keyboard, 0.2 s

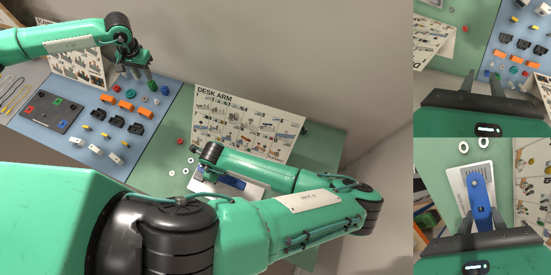R -55 866 247, 0 100 0, 44 0 90, 43. L -310 647 572, 0 100 0, -95 0 30, 37. Base. Camera 968, -10 90 42, 99 11 0

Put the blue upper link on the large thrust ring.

R> f5 x10
